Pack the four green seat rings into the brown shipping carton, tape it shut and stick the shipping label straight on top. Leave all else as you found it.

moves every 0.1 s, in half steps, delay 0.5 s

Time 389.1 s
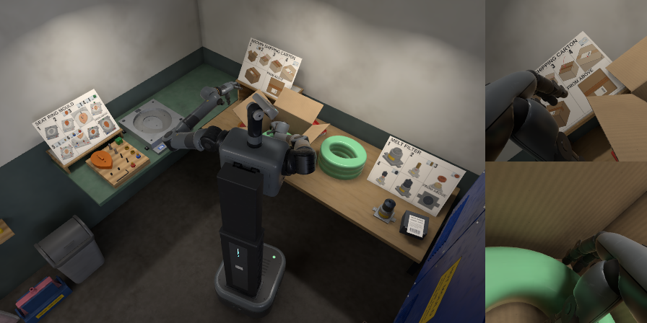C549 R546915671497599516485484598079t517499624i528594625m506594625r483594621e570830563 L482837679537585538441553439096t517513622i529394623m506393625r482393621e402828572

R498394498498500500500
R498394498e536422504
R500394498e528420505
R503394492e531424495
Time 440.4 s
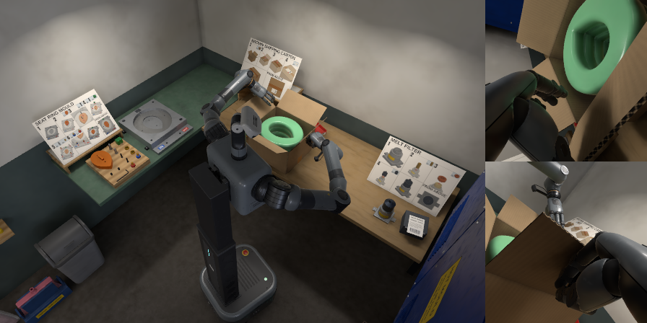C549 R587858595476582552466442575000t517540623i524552624m506550624r487552621e598817467 L529853688534585540424499565096t514519619i529394623m506393625r482393621e451815612

R448514548i500500499 L561516455492500503500
R447526544t500503499i500500499 L556526454494500503500t501497501e522510500
R449538543i500501500 L547538457494500503500t499501500
R456552537 L538550466494500503500t499503499
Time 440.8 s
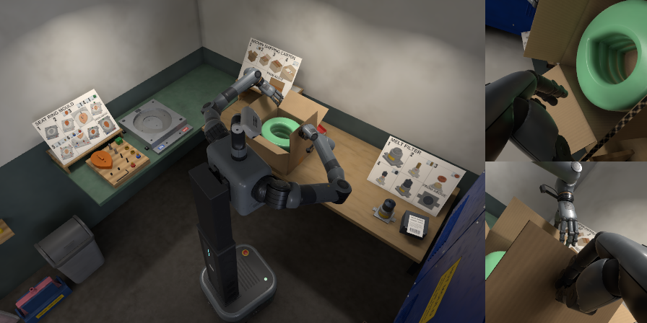C549 R577850604476582553466442575000t516540623i524550624m506550624r487552621e599809475 L541845677531587538424498566096t515516621i529394623m506393625r482393621e452814613

R466564530 L533558474494500503500t499503499
R477572522t501505498i500497499e463558522 L526564481493500505500t499502499
R488566513t502515494i499490496m500496498e468552513 L520566486493500505500t500501500
R497540506t504525488i499485493m500493496e481532504 L513564491494500503500
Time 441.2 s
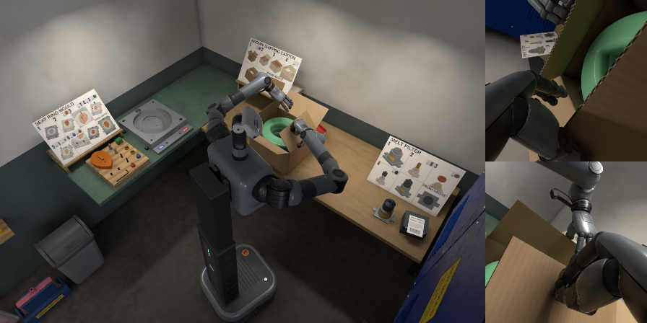C549 R567852613476582552467442575000t516540623i524550624m506550624r487552621e595806486 L553848668528590533425500566093t521503625i529394623m506393625r482393621e458817613

R502514502i499485493e494514499 L508552497t501499500
Rt503515494i499490496m500495498 L502532502
Rt502507497i500495498m500498499 L498516504498500500500t501500500
Rt501499500i500499500m500500501
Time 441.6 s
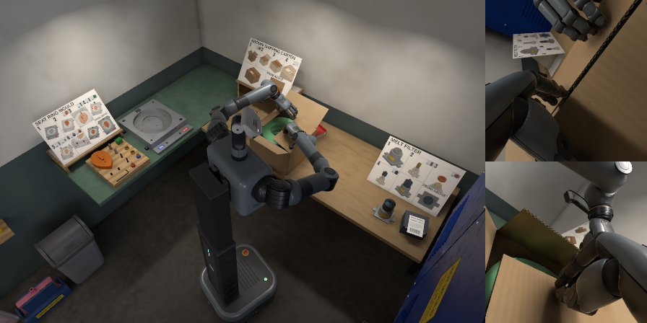C549 R558863620476582553466442575000t516541623i524552624m506550624r487552621e588814493 L561858660525592529425500566096t518511623i529394623m506393625r482393621e463821612

Rt500498500i500500501 Lt502501500
hold
Ri500499500
R502502502i500499499 Lt502500500
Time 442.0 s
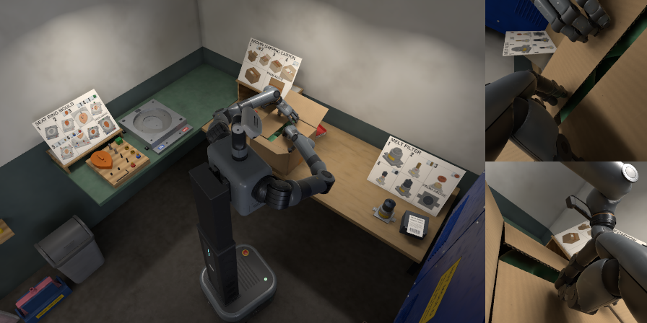C549 R557870621477582553466442575000t515544621i524551624m506550624r487552621e586819494 L564869658522594526425500566096t517512622i529394624m506393625r482393621e466824611

Ri500499499
Rm500500499
R502500502 Lt502499500i500499500
hold
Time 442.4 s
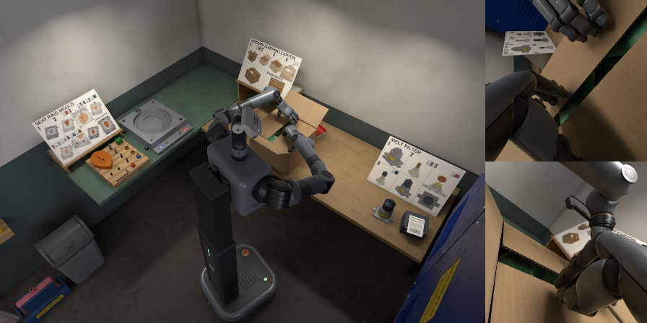C549 R557870621477582553466442575000t516541622i524553626m506551625r487552621e586819494 L564869658522594526425500566096t517512622i529394624m506393625r482393621e467824611

hold
Ri500498499 Lt503498501
R507490491m500499500 Lt503497501
R526464467t499501500 Lt503496501
R545448441500496502500
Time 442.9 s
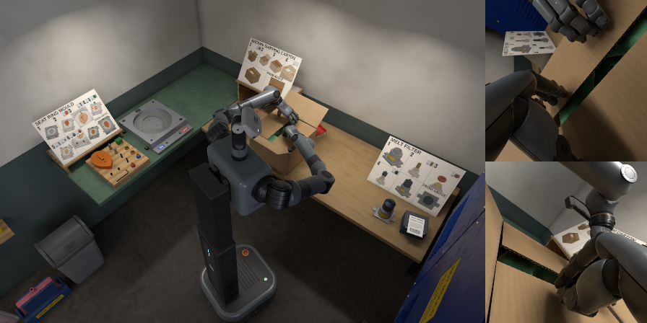C549 R558870621477582553467442575000t516541622i524552625m506551624r487552621e586819494 L564869658522594526425500566096t517512622i529394624m506393625r482393621e467824611

R555458424504486504500t500502500e528532417
R558476416509476505500t500502500e504570414
R556490412511472507500i500498500e490570426
R544496410513472510500e489554436
R518500411513476510500
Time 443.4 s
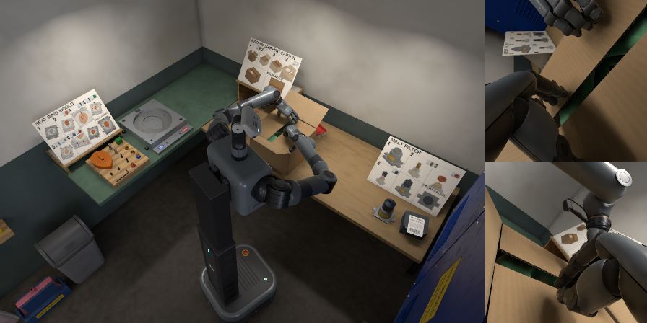C549 R560866618477582553467442575000t516541622i524552624m506550624r487552621e590816491 L563870658522594526425500566096t517511622i529394623m506393625r482393621e467824611

R486504414511484509500i500497499
R457506415509492509500
R439506417509496509500e484526412
R431506418509498509500e480522411 Lt501498500
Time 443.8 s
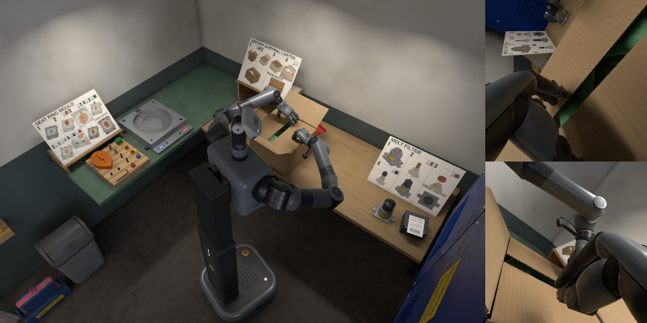C549 R571859600467578553459437566000t515541622i524552625m506551625r487552621e592825473 L563870658522594526425500566096t518510622i529394623m506393625r482393621e467824611

R431506418509498509500e474522412
R433506418511498509500e465520416
R432506428509500509500 Lt501497501
R431504450507500507500
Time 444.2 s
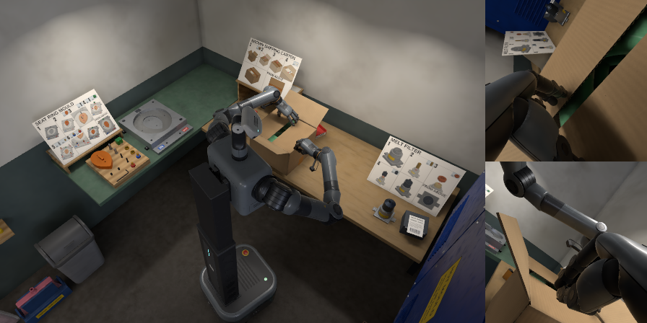C549 R570859584457572555455430556000t515541623i524552625m506551625r487552621e590833457 L563870658522594526425500566096t518510622i529394623m506393625r482393621e467824611

R428502480505498507500
R426500518504498504500e496514520
R424498550
R422496566
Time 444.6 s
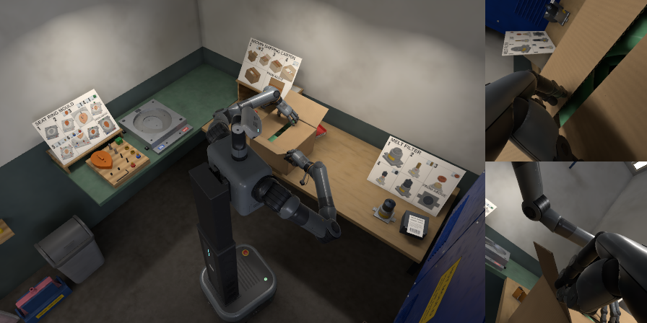C549 R555860566452565559459424550000t515541623i524551625m506551625r487552621e584837437 L563870658522594526425500566096t518510622i529394623m506393625r482393621e467824611

R432492571
R456486567t500502500e527486584
R487478565498500498500e530474576
R513470564e529468566 Lt502498500i500499499
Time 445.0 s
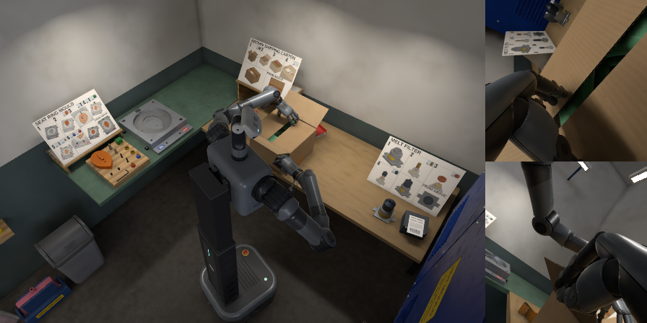C549 R537860558449559563463419546000t515541623i524551625m506551625r487552621e579841432 L563870658522594526425500566096t517511622i529394624m506393625r482393621e467824611

R527466561496500498500e524468557
R533466560i500497499e518470552 Lt502498500
R535466560496502498500t500502499e518466552 Li500498499
R539470561493502495500
